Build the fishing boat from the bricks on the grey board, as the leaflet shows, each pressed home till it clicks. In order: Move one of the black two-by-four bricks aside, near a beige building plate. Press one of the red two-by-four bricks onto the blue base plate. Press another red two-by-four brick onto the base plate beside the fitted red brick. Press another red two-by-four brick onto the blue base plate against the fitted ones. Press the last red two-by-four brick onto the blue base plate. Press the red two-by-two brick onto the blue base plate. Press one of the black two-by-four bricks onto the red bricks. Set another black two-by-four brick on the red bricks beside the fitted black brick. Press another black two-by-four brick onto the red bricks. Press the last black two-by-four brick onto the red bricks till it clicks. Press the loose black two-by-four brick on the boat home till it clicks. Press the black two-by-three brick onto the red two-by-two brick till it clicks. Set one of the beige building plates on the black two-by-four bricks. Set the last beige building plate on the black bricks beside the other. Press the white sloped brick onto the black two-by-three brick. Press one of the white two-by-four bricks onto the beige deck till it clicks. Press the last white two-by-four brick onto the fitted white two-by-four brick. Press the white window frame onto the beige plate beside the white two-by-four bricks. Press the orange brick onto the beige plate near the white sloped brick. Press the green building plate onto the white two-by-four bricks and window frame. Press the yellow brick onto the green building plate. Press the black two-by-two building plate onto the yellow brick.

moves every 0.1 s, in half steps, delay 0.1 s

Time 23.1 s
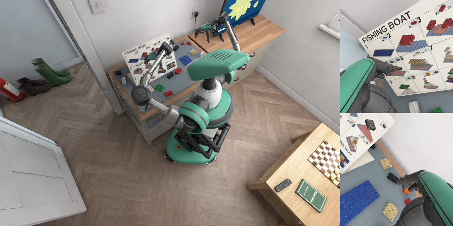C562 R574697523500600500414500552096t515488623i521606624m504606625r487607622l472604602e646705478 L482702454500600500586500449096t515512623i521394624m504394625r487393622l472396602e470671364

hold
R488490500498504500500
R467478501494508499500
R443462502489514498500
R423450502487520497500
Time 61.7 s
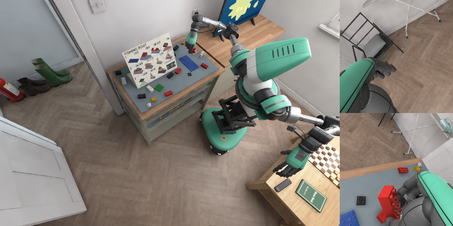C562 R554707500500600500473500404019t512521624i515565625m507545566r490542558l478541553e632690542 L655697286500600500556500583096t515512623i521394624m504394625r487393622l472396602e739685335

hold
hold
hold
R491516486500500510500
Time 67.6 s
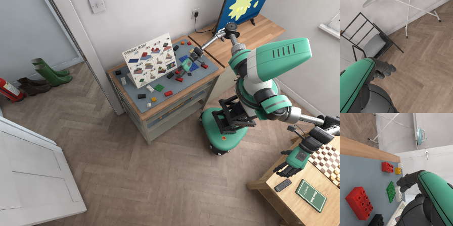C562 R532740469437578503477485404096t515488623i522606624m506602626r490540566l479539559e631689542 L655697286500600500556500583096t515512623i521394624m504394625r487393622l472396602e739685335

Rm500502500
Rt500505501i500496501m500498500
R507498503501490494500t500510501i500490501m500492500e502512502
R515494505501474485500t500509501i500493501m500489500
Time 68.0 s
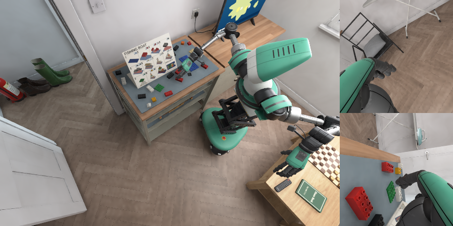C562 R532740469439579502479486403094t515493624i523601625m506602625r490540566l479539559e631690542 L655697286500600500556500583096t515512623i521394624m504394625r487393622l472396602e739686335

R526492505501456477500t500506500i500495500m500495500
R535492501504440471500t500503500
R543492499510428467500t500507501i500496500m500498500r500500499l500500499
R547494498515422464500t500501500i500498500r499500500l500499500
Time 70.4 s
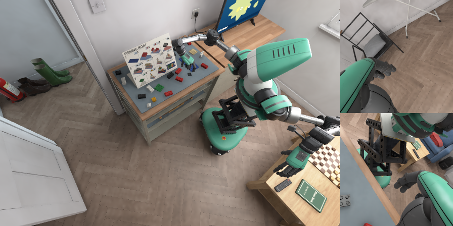C562 R543724468501600499590499457080t515500624i523594625m506594625r490540566l478539560e588690517 L655697286500600500556500583096t515512623i521394624m504394625r487393622l472396602e740685335

R447598499
R464590501
R482570502502500502500
R494536499
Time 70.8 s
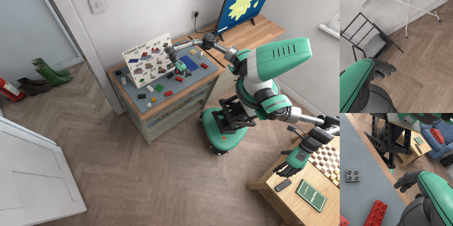C562 R534742468501600500590499457080t515500624i523594625m506594625r490540566l478539560e583695512 L654697286500600500556500583096t515512623i521394624m504394625r487393622l472396602e740685335

R498512500
hold
hold
R500512502
R499524506498498500500
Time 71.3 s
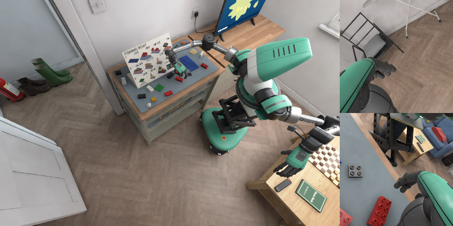C562 R534744468500600500590500457080t515500624i523594625m506594625r490540566l478539560e583696512 L655697286500600500556500583096t515512623i521394624m504394625r487393622l472396602e740685335

R498532509
R497534507
R498534502
R500530500
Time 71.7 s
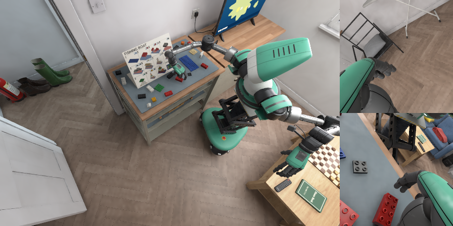C562 R533751469500600499590499457080t515500624i523594625m506594625r490540566l478539560e583699512 L655697286500600500556500583096t515512623i521394624m504394625r487393622l472396602e740685335

R502522500
R500512500
R500504500e498494498
hold
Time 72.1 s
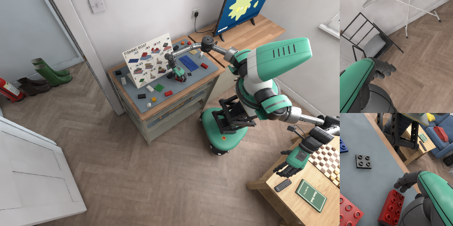C562 R533755469500600499590500457080t515500624i523594625m506594625r490540566l478539560e583699512 L655697286500600500556500583096t515512623i521394624m504394625r487393622l472396602e740685335

hold
Rt500503500i500497500m500497500
Rt500509500i500491500m500491500
Rt500512500i500488500m500488500
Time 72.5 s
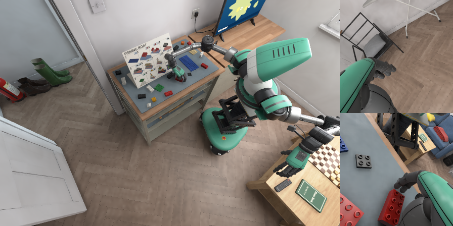C562 R533755469500600499591500458072t515503624i523590625m506591625r490540566l478539560e583699512 L655697286500600500556500583096t515512623i521394624m504394625r487393622l472396602e740685335

Rt500512500i500488500m500488500
Rt500511500i500489500m500488500
Rt500504500i500499500m501500500r500500499l501500499
Rt501510500i500499500m500499499r500500497l501500497
Rt501515499i499497500m500497499
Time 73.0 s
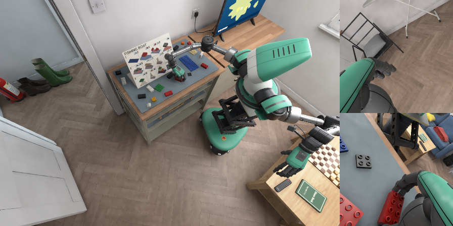C562 R533755469500600499591500458061t515508625i524583626m506584626r490540566l479539559e583699512 L655697286500600500556500583096t515512623i521394624m504394625r487393622l472396602e740685335

R500498500t501513499i499495500m500495499r500500497l501500497
R500492500t501513499i499492500m500493499r500500497l501500497
R500482500t500513499m500492499r500500497
R502466500i500492499r500500497l500500498
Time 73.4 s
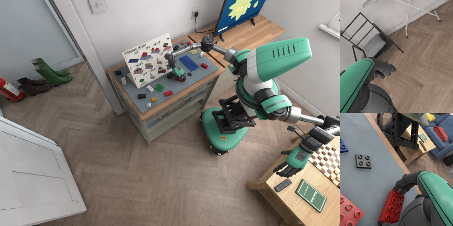C562 R533754469500600499591500457059t515510625i523584626m506584625r490540562l479539555e583698512 L655697286500600500556500583096t515512623i521394624m504394625r487393622l472396602e740685335

R502454500r500500497l500500498
R500466500
Rm500493499r500501498l500501498
hold
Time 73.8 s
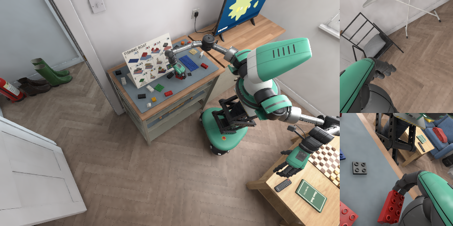C562 R533747469500600499591500457059t515510624i524583625m506584625r491540558l479540552e583697512 L655697286500600500556500583096t515512623i521394624m504394625r487393622l472396602e740685335

hold
Rr499501499l500501499
R502496502
R511486512500502500500
R524476528500506500500t501514499r500501499l500501499
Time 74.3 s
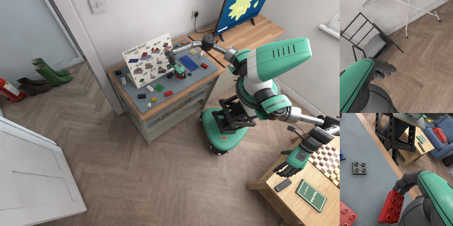C562 R534746470500600499590500457059t515510624i524583625m506584625r490541557l478541551e584696513 L655697286500600500556500583096t515512623i521394624m504394625r487393622l472396602e740685335

R544480556500514500500
R564490581500520498500
R578496598500524498500
R585500605500524500500
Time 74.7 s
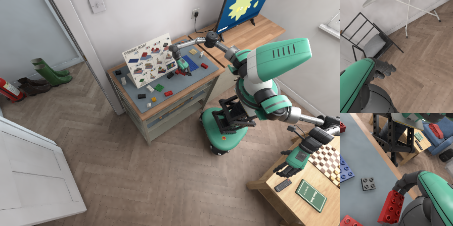C562 R544743483500600499585500448059t515510624i524583625m506584625r490542556l478542551e599698529 L655697286500600500556500583096t515512623i521394624m504394625r487393622l472396602e740685335

R587500606500524500500
R586500607500526498500
R584500609500526498500e613520542
R573502603502524498500e598522529
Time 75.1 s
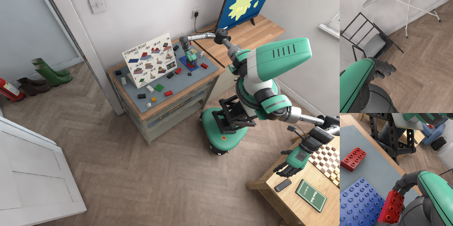C562 R562743506499600499574500432059t515510624i524583625m506584625r490542556l478542551e624701542 L655697286500600500556500583096t515512623i521394624m504394625r487393622l472396602e739686335

R523504573502524498500
R471508539502522498500
R453526512502516498500
R465538499502512500500
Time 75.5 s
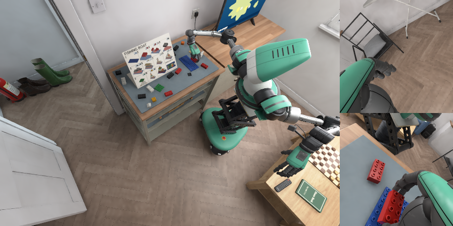C562 R564744519500600500561500421059t515510624i524583625m507584625r490542556l478542551e627702542 L655697286500600500556500583096t515512623i521394624m504394625r487393622l472396602e739686335

R483526497
R496508499
hold
hold
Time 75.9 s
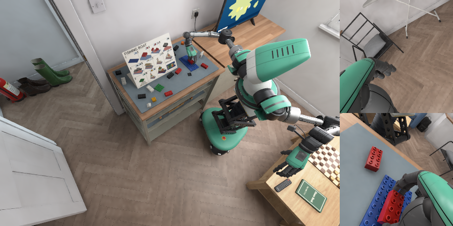C562 R561749519500600500558500419059t515510624i524583625m507584625r490542556l478542551e625702542 L655697286500600500556500583096t515512623i521394624m504394625r487393622l472396602e739686335

R498506502498502490500t502518498i499491499m499491498r500501500l500500501
R496512503498502482500t503531495i499485499m499485497r500501501
R496514503499500486500t504541490i498480497m499480495
R498512500i498479497
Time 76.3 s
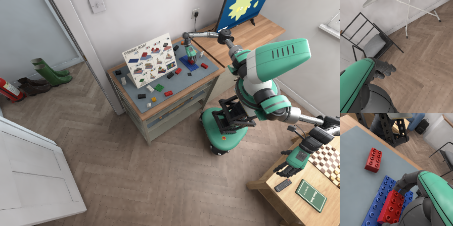C562 R561751519508600499557495418058t516510625i524583625m506583625r490543557l478542551e621702541 L655697286500600500556500583096t515512623i521394624m504394625r487393622l472396602e739686335

Rt503542489i498478497m500479495r500500499
R502502500
R504504499l501500499
R506504501
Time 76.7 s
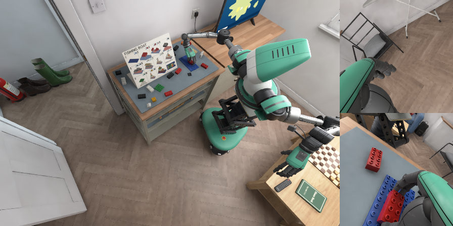C562 R561752519509600499558494418057t517511625i523583625m506583625r490543556l478542551e621702541 L655697286500600500556500583096t515512623i521394624m504394625r487393622l472396602e739686335

R508502500
R508502500
R508504498499500504500
R506504499500500510500
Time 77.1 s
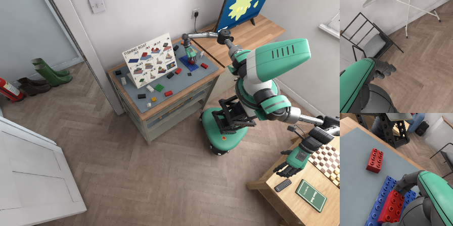C562 R562752519508600500558495418057t515510625i523582625m506583625r490543556l478542551e623702541 L655697286500600500556500583096t515512623i521394624m504394625r487393622l472396602e739686335

R506506499500500512500
R506510501499500513500
R504516501
R502522500
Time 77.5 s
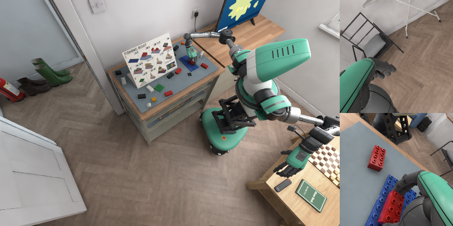C562 R563753519499600499558500419057t515510625i523582625m506582625r490543556l478542551e628702543 L655697286500600500556500583096t515512623i521394624m504394625r487393622l472396602e739686335

R500528500
R500532500
hold
hold
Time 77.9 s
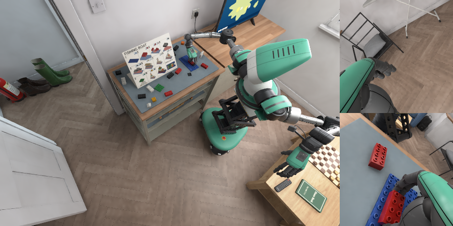C562 R563754519499600499558500419057t515508624i523580625m506581624r490543556l478542551e627702542 L655698286500600500556500583096t515512623i521394624m504394625r487393622l472396602e739686335

R501528504
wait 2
R500516502
R500506500500500500500
R500502500
